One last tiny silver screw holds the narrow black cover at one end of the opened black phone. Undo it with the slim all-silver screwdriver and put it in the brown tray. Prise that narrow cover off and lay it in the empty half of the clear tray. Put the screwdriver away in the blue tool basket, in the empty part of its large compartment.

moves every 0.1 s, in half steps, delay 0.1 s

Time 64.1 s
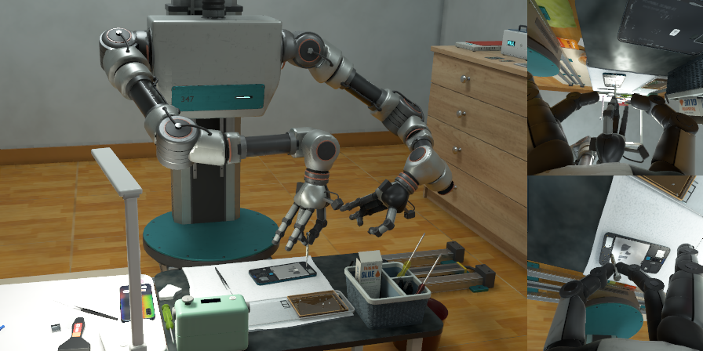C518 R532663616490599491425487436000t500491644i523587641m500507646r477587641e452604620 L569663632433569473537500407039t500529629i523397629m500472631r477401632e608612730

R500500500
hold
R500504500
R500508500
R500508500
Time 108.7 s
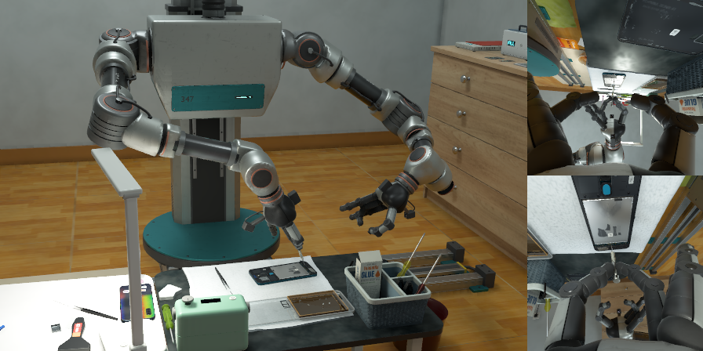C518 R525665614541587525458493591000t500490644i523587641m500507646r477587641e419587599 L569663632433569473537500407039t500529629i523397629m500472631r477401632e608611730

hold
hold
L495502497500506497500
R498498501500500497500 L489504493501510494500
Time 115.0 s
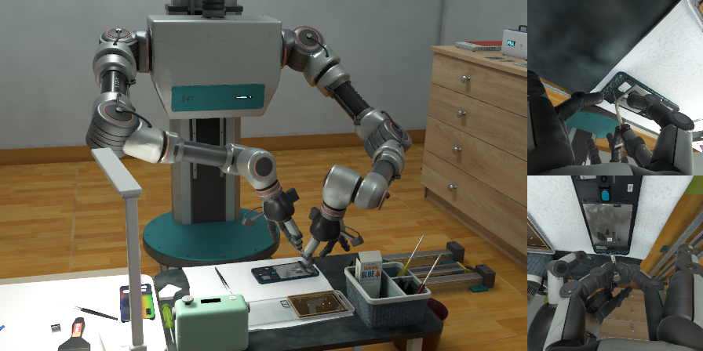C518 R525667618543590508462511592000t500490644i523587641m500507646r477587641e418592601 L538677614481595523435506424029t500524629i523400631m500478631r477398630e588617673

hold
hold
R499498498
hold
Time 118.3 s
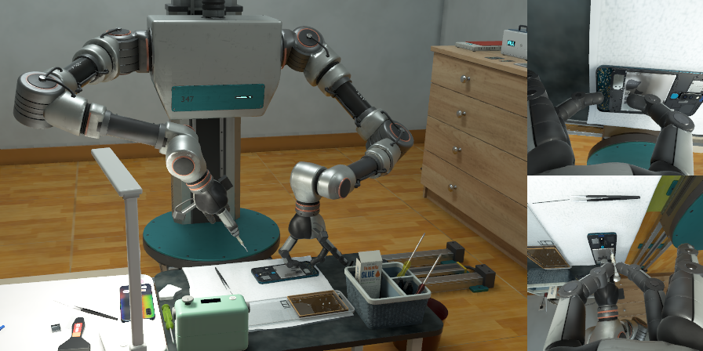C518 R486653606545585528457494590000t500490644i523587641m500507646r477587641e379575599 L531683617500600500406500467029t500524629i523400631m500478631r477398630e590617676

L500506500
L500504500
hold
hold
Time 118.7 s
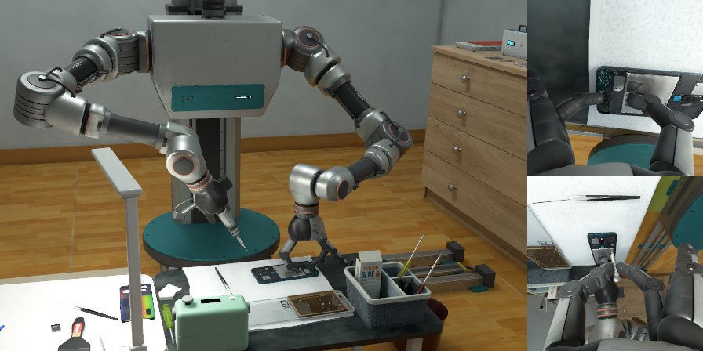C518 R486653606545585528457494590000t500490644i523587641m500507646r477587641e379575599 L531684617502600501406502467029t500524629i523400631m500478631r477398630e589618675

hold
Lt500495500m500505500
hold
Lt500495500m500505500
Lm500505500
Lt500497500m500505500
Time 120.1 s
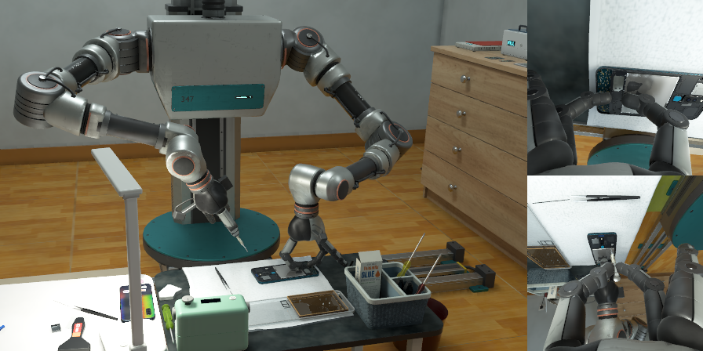C518 R486654606545585528457494590000t500490644i523587641m500507646r477587641e379575599 L531684617502600501406502467012t500517629i523402633m500488631r477399631e589618675

Li500505503r500506505
Li500503502
hold
hold
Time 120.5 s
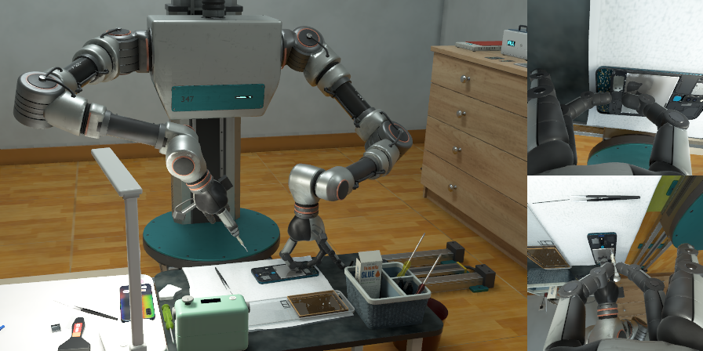C518 R486653606545585528457494590000t500490644i523587641m500507646r477587641e379575599 L531684617502600501406502467012t500517629i523410639m500488631r477407637e589618675

L500494500
L500488500
L500484500
L500484500
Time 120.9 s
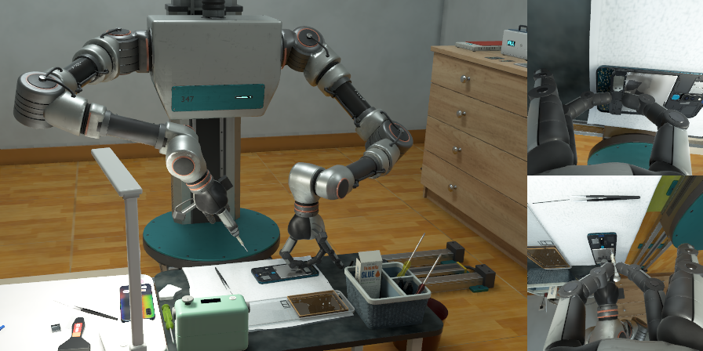C518 R486654606545585528457494590000t500490644i523587641m500507646r477587641e379575599 L531683617502600501406502467012t500517630i523411640m500488631r477408638e589617675

L500482500
L500482500
hold
hold
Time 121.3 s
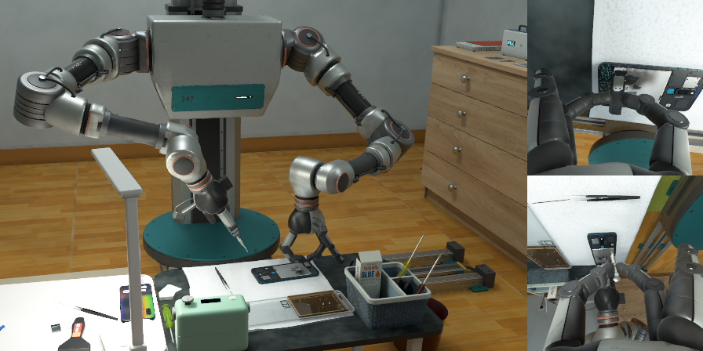C518 R486654606545585528457494590000t500490644i523587641m500507646r477587641e379575599 L531679617502600501406502467012t500517630i523411640m500488631r477408638e590616675

L500500500
hold
L499498498500502500500
L495496488500508500500
L489494478499516498500
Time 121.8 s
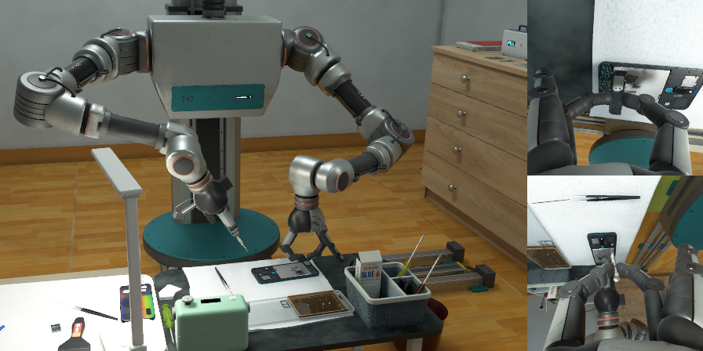C518 R486653606545585528457494590000t500490644i523587641m500507646r477587641e379575599 L531678617502600501405502467012t500517630i523411640m500488631r477408638e590616674

L482490463499524498500
L478486451500530497500
L477484447500532497500
L477484447499534498500
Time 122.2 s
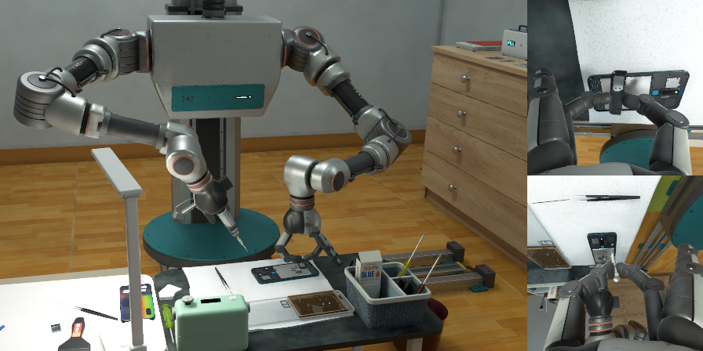C518 R486653606545585528457494590000t500490644i523587641m500507646r477587641e379575599 L528676609503600500401503484012t500517630i523411640m500488631r477408638e585614667

L477484447499534498500
L477484447499534498500
L474492446497534497500
L473498442497534497500
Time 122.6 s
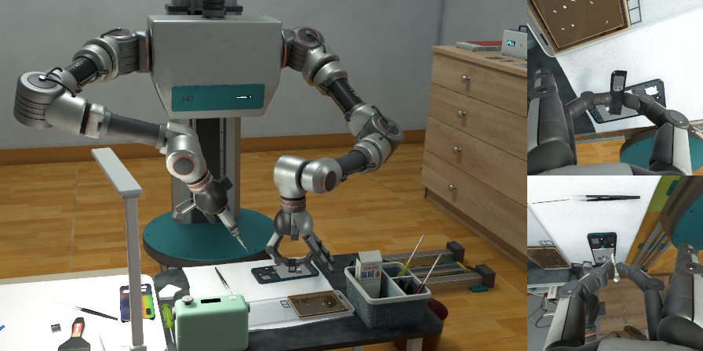C518 R486654606545585528457494590000t500490644i523587641m500507646r477587641e379575599 L522673597504600499401504510012t500517630i523411640m500488631r477408638e578610657

L470504439499534498500
L470510439499534498500
L470512439497534497500
L470514439497534497500
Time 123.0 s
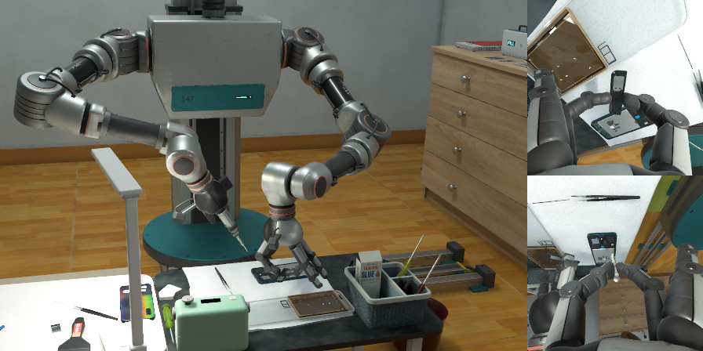C518 R486654606545585528457494590000t500490644i523587641m500507646r477587641e379575599 L516674584506600498407506536012t500517630i523411640m500488631r477408638e567606648

L472512438499534498500
L473512439497532500500
L474514446496530498500
L477518457496526498500
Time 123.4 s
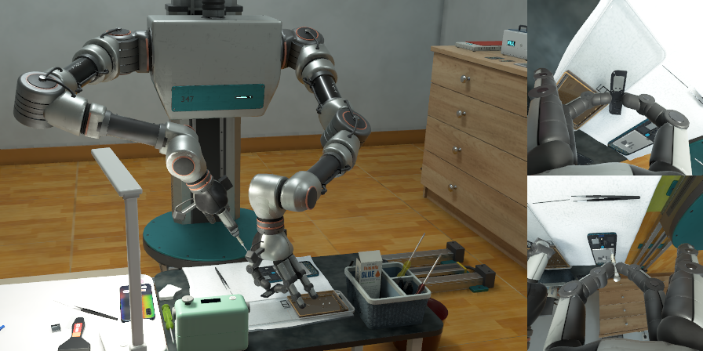C518 R486654606545585528457493590000t500490644i523587641m500507646r477587641e379575599 L510676570506600496419507558012t500517630i523411640m500488631r477408638e553602640

L486522470497518500500
L493524485499510498500
Rt500523487m500460470 L496522493499506498500
L498516494
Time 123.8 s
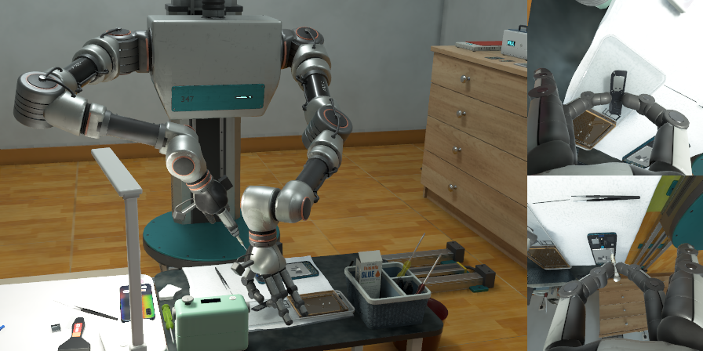C518 R486654606545585528457494590000t500490644i523587641m500507646r477587641e379575599 L507681564507600495429508570012t500517630i523411640m500488631r477408638e542601637

L500508497498502501500
hold
hold
L500506500
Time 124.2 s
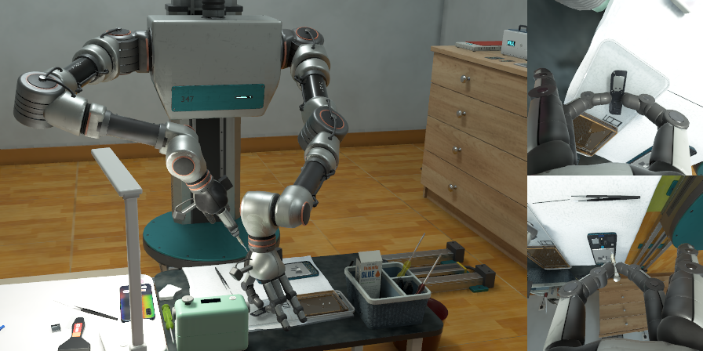C518 R486653606545585528457494590000t500490644i523587641m500507646r477587641e379575599 L506683563506600494430509571012t500517630i523411640m500488631r477408638e540601637

L500510500
L500508500i500498498m500507496r500501501
L500506500
hold
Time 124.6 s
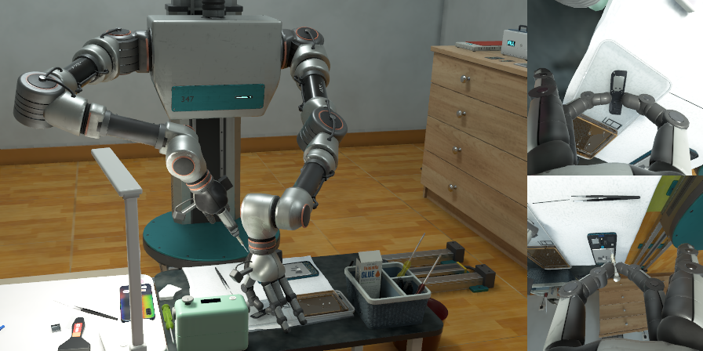C518 R486654606545585528457494590000t500490644i523587641m500507646r477587641e379575599 L506684563506600494430509571012t500517630i523412641m500488631r477408638e539601637

hold
hold
Lt500498499i500497498m500503498
Lt500500499i500499500m500501500
Lt500501500m500499500
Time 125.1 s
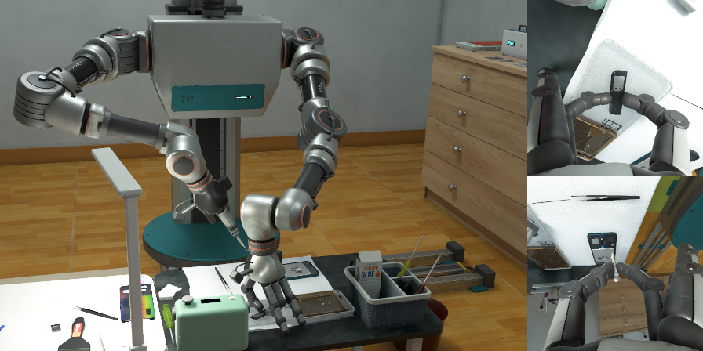C518 R486654606545585528457494590000t500490644i523587641m500507646r477587641e379575599 L506685563506600494430509571012t500518630i523414642m500488631r477410639e539602637

Lt500502500m500498500
Lt500503500m500497500
Lt500505500i500492495m500493500r500494495
Lt500503500i500490493r500491493
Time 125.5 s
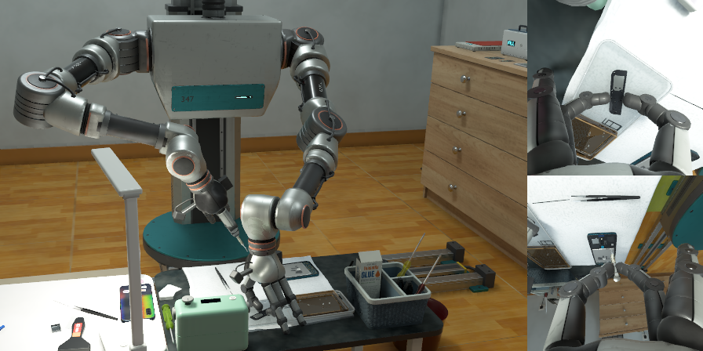C518 R486654606545585528457494590000t500490644i523587641m500507646r477587641e379575599 L506685563506600494430509571016t500520629i523413641m500486631r477410639e539602637

Lt500501500i500491493r500492494
Li500493494
Li500493494
L500498500i500494495r500496496
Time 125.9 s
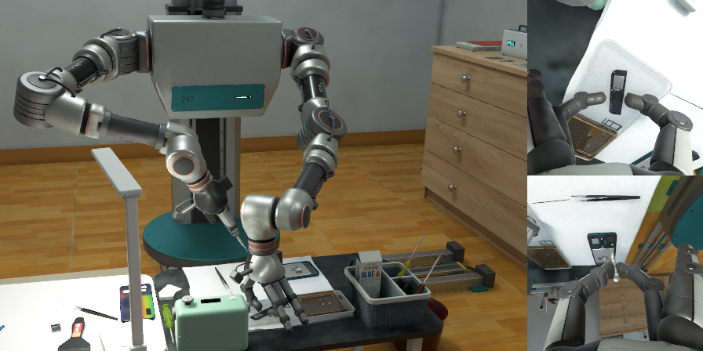C518 R486654606545585528457494590000t500490644i523587641m500507646r477587641e379575599 L506685563506600494430509571023t500522629i523403634m500481631r477402634e539602637

L500494500r500496496
L500486500
L500480500i500499499r500498498
L500474500
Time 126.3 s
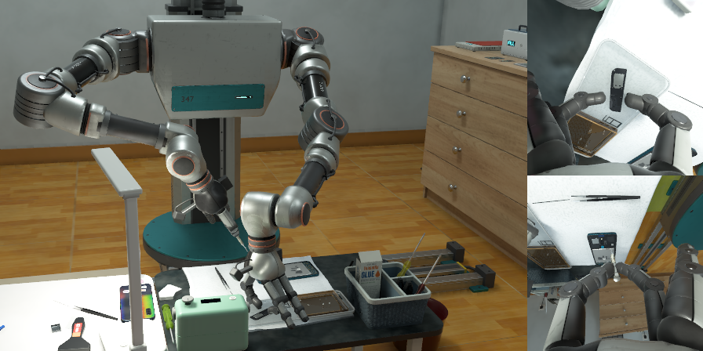C518 R486654606545585528457494590000t500490644i523587641m500507646r477587641e379575599 L506683563506600494430509571023t500521629i523398630m500480631r477402633e540601637

L500468500
L500472500r500497498
hold
L500498500r500496497
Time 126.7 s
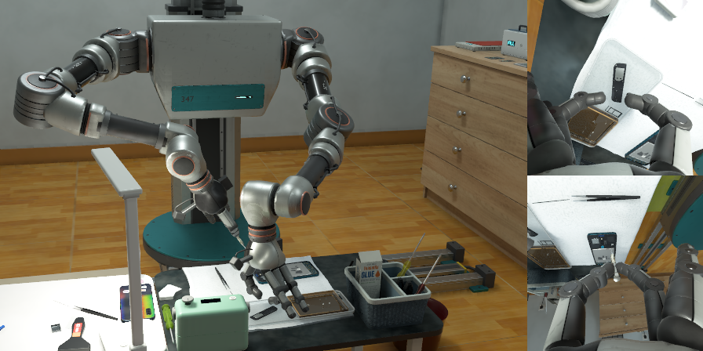C518 R486653606545585528457494590000t500490644i523587641m500507646r477587641e379575599 L506677563506600493430509571023t500521629i523398629m500480631r477402634e543599637

Lr500496496
hold
L504492507497500500500r500496497e518508506
L511478522494498499500e550514516
L520460540490498501500
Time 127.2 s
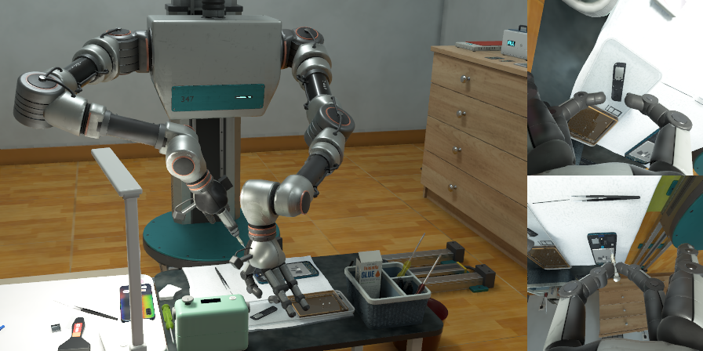C518 R486653606545585528457494590000t500490644i523587641m500507646r477587641e379575599 L506676564506600493430509571023t500521629i523398629m500480631r477401632e545600637

L530444558487498500500r500499499
L538438570484498500500
L541442575484498500500
L547450578484498500500
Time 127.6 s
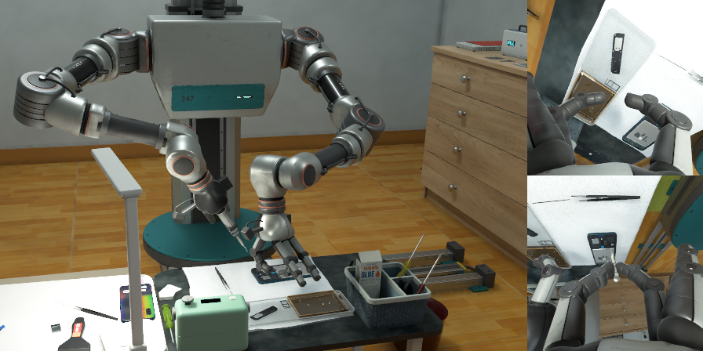C518 R486654606545585528457494590000t500490644i523587641m500507646r477587641e379575599 L513665575507598482429517568023t500521629i523398629m500480631r477397629e567601645

L554460580484498500500
L558466579484498500500
L559468581486498502500
L559470581484498500500e581490578
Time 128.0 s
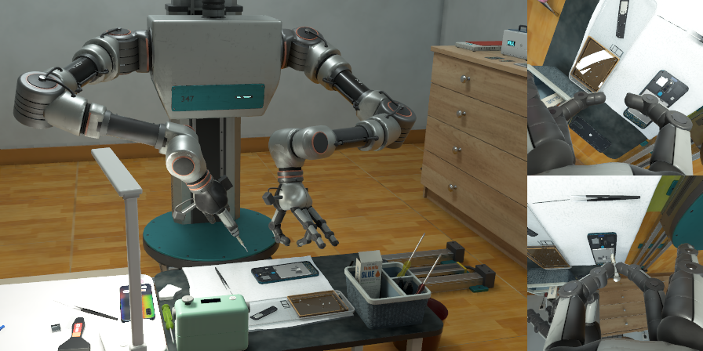C518 R486653606545585528457494590000t500490644i523587641m500507646r477587641e379575599 L524655592507595469428527564023t500521629i523398629m500480631r477397629e588598658

L559470581484498500500e575488584
L561470579484498500500
L561470579484498500500
L553472570484498500500
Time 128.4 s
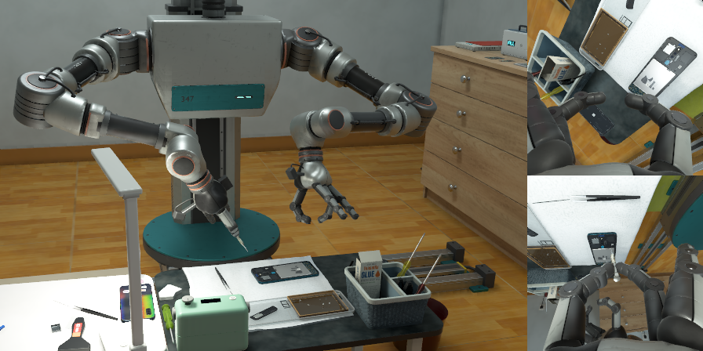C518 R486653606545585528457494590000t500490644i523587641m500507646r477587641e379575599 L537648609507590456427535559023t500521629i523398629m500480631r477397629e605595676

L540478555489498499500
L525488534494500499500
L510496512
L503500503
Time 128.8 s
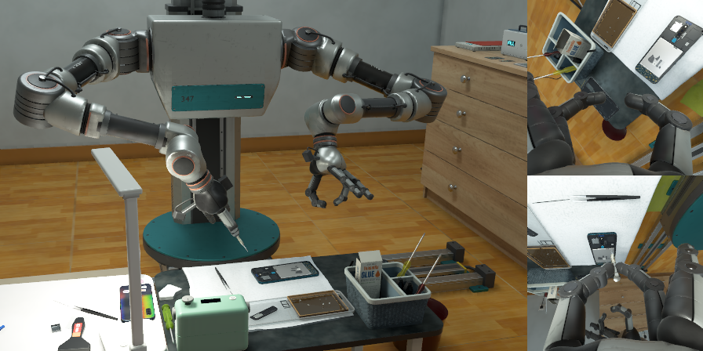C518 R486653606545585528457494590000t500490644i523587641m500507646r477587641e379575599 L546643622508585448427540555023t500521629i523398629m500480631r477397629e615590692

hold
hold
R519492497494498502500
R540482495489496506500
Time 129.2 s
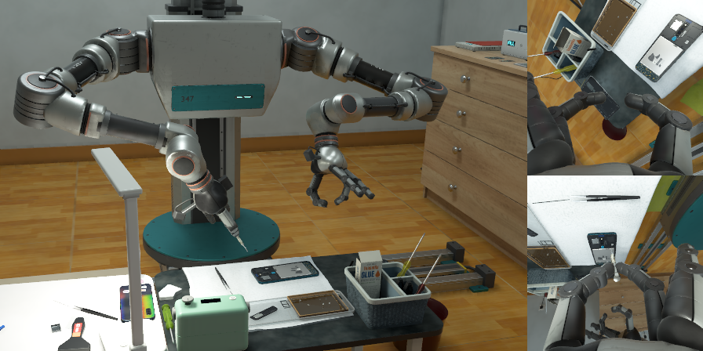C518 R486653606545585527457494590000t500490644i523587641m500507646r477587641e379575599 L546643622508585448427540555023t500521629i523398629m500480631r477397629e615589692

R562472493483494511500 L500500500
R578466487477492514500
R583466478476490515500
R580472465474490516500e610460492
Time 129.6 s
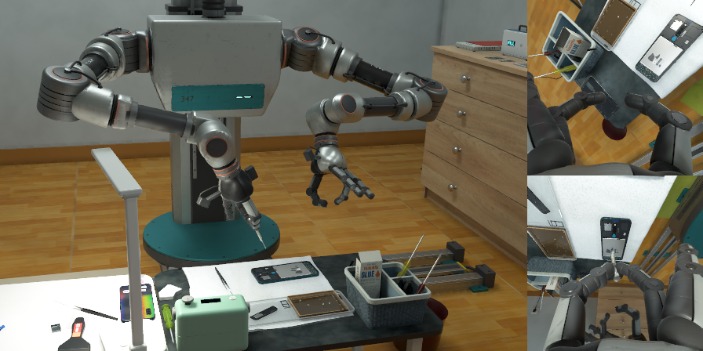C518 R500647603536592517452502588000t500490644i523587641m500507646r477587641e394571595 L546643622508585448427540555023t500521629i523398629m500480631r477397629e615589692

R578478453473490515500e607464500
R575482446473490515500e604472507
R573484444473490515500e602476514
R572486446473490515500e600480521
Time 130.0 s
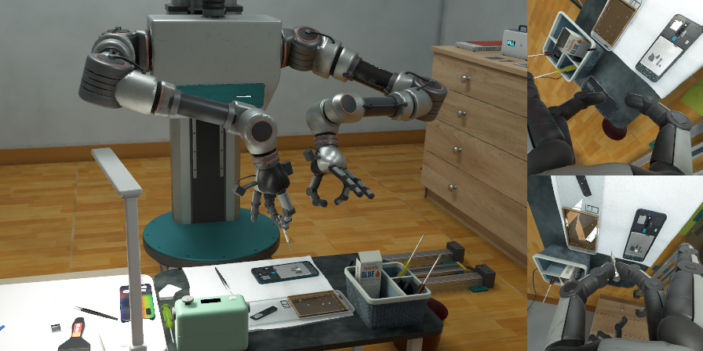C518 R517643592524597502444513582000t500490644i523587641m500507646r477587641e418563595 L546644622508585449427540555023t500521629i523398629m500480631r477397629e615589692

R558486454478492511500e582484520
R541490468484496508500
R520496481491498505500
hold
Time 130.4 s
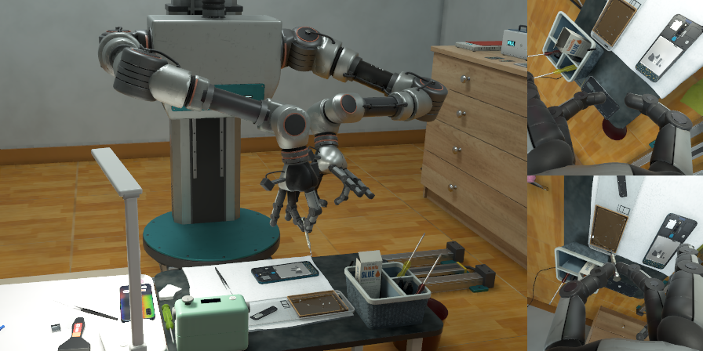C518 R528640583516598489438519577000t500490644i523587641m500507646r477587641e436560599 L546643622508585448427540555023t500521629i523398629m500480631r477397629e615589692

hold
hold
hold
hold
R496500498 B500500502
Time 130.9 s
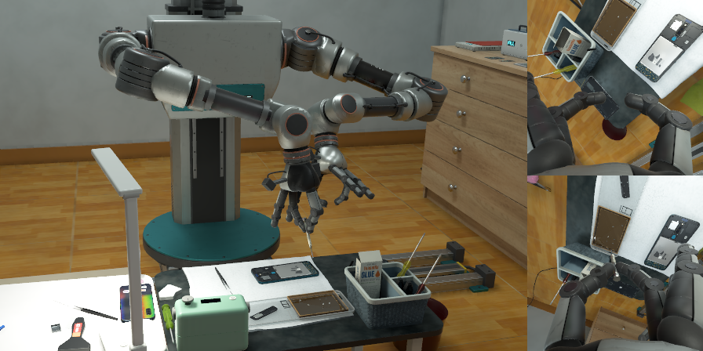C518 R528640583516598488438519576000t500490644i523587641m500507646r477587641e437560600 L546643622508585448427540555023t500521629i523398629m500480631r477397629e615589692

R493500498500502500500 B500500503
R492500496 B500500504
R491500495500502500500 B500500505
R488500495500502500500 B500500507
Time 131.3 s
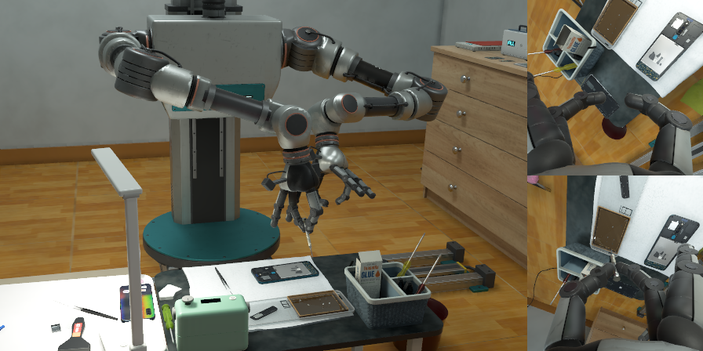C518 R528640583516598488438519576000t500490644i523587641m500507646r477587641e436560599 L547643623508585449426540555023t500521629i523398629m500480631r477397629e615589693

R485500492500504500500 B500500508
R482500491500504500500 B500500508
R481500493500504500500 B500500509
R480500491500504500500 B500500511
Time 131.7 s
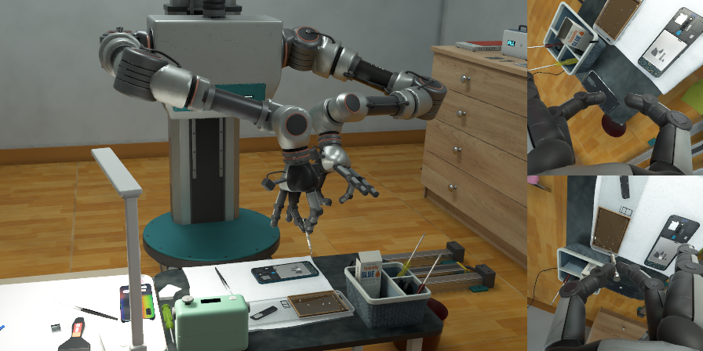C518 R528640583516598488439519576000t500490644i523587641m500507646r477587641e436560598 L549643625509585449425540553023t500521629i523398629m500480631r477397629e616589697

R477500488500504500500 B500500512
R475500489500506500500 B500500513
R473500489500506500500 B500500514
R470500486500506500500 B500500515
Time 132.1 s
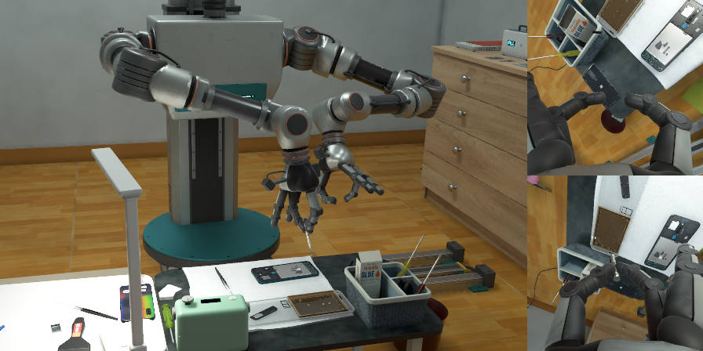C518 R528640583517598488439520577000t500490644i523587641m500507646r477587641e436560595 L553643628511585449423540550023t500521629i523398629m500480631r477397629e616589702

R470500486500506500500 B500500516
R467500486500506500500e470490492 B500500517
R466500487501508502500e474486493 B500500517
R463500484501508502500e470494492 B500500518
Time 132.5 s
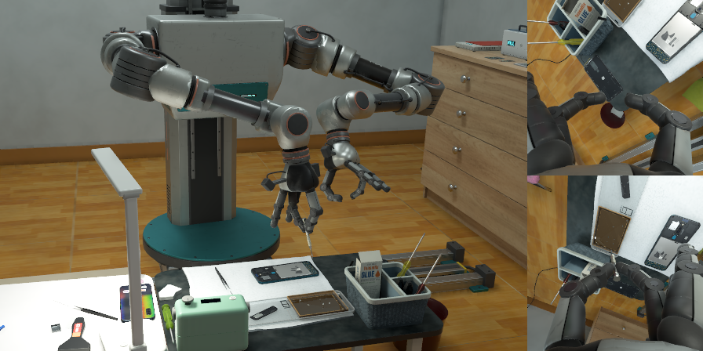C518 R528640583517598488439520576000t500490644i523587641m500507646r477587641e436559592 L558643633514585450421540546023t500521629i523398629m500480631r477397629e617589710

R462500482500508500500e463500489 B500500519
R462498482500508500500e464494491 B500500520
R460502484500508500500e464498491 B500500520
R461500481500508500500e461496491 B500500521
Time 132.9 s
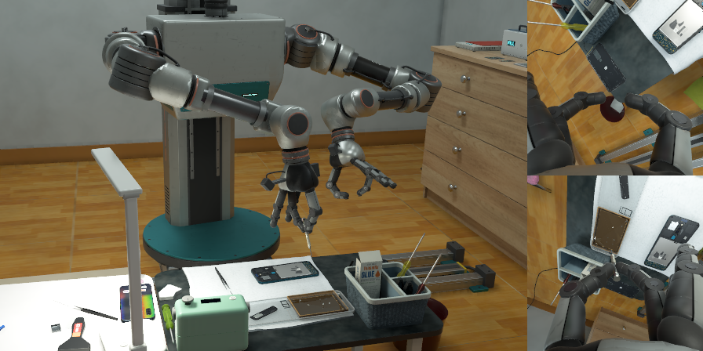C518 R528641583516598488439519577000t500490644i523587641m500507646r477587641e436557588 L562644639517585451418540541023t500521629i523398629m500480631r477397629e617589719

R458498480500508500500e461494491 B500500522
R456500482500508500500e458494490 B500500523
R455502480501510502500 B500500523
R455502480501510502500 B500500523
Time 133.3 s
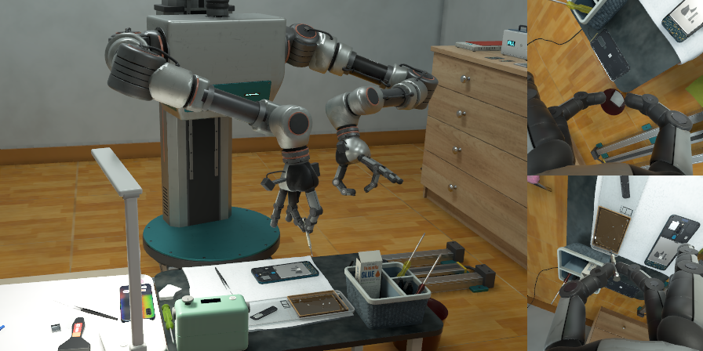C518 R528640583517598488439520576000t500490644i523587641m500507646r477587641e437556584 L568643645520585452415540535023t500521629i523398629m500480631r477397629e617589729

R454500479500510500500 B500500523
R454500479500510500500 B500500524
R452500480500510500500 B500500524
R452498480500510500500 B500500524
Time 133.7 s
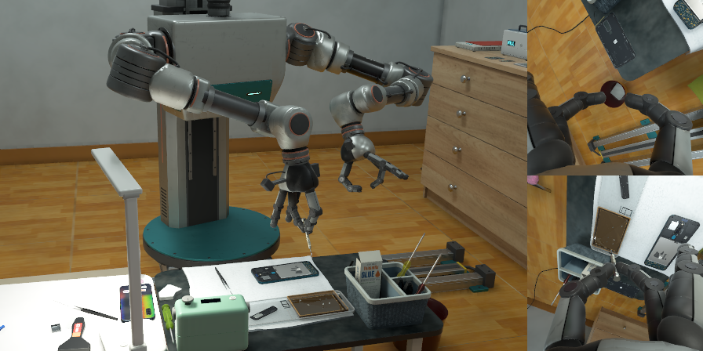C518 R528640583517598488439519577000t500490644i523587641m500507646r477587641e437556580 L573643653523585453413540529023t500521629i523398629m500480631r477397629e616589740

R451500478500510500500 B500500525
R451500478500510500500e459492495 B500500525
R454500479498510501500 B500500525
R452500480501510502500 B500500525
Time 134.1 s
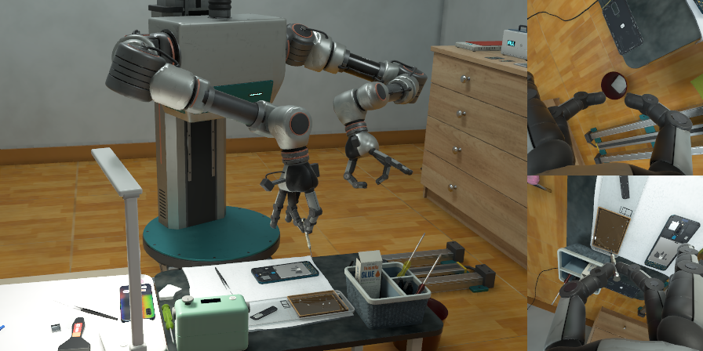C518 R528641583517598488439520577000t500490644i523587641m500507646r477587641e438555576 L578644662527585455411540523023t500521629i523398629m500480631r477397629e614590752

R451498478501508502500 B500500525
R451500478500510500500 B500500524
R454500479500510500500 B500500524
R452502480500510500500 B500500524
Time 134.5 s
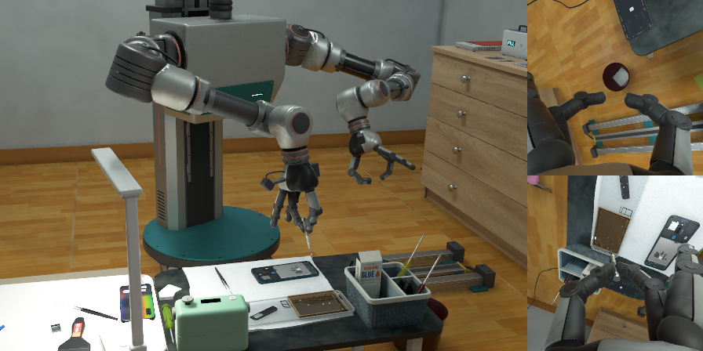C518 R528640583517598488439520577000t500490644i523587641m500507646r477587641e439555572 L582643671530585458410540516023t500521629i523398629m500480631r477397629e612590763

R454500479500510500500 B500500524
R455500480501510502500 B500500523
R455500480500508503500e458494496 B500500523
R456500482498508501500e455494496 B500500523
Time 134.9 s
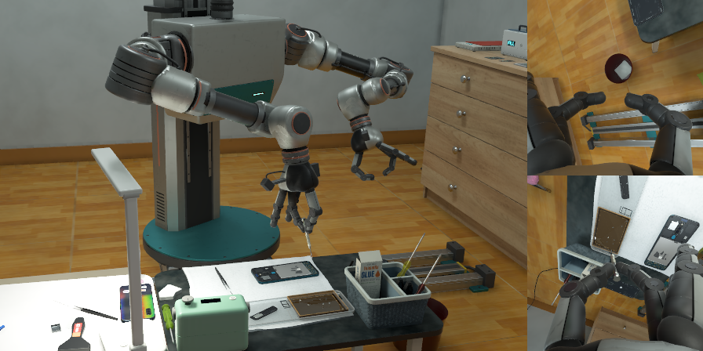C518 R528640583516598489439519577000t500490644i523587641m500507646r477587641e439555569 L585643679533585460409540509023t500521629i523398629m500480631r477397629e608590774

R456500482500510500500e456498497 B500500522
R458502480500510500500e456502497 B500500521
R461500481500508500500e456498497 B500500521
R460500484500508500500 B500500521
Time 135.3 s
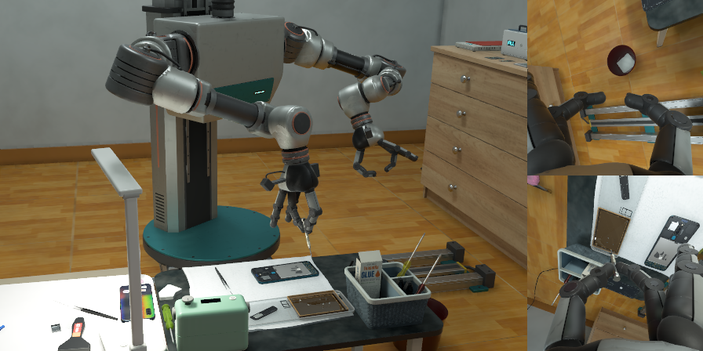C518 R528640582516598488439519577000t500490644i523587641m500507646r477587641e440555567 L588643688536585462408540503023t500521629i523398629m500480631r477397629e604590784

R463500484500508500500 B500500520
R463500484500508500500 B500500519
R464500485500508500500 B500500518
R467500486500506500500 B500500517
